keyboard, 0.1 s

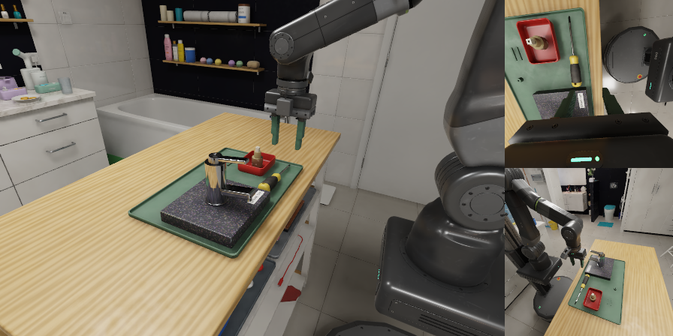R 92 260 637, 0 100 0, 89 0 -46, 50. Base. Camera 419, 1 47 88, 100 -3 0

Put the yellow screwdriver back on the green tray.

esc
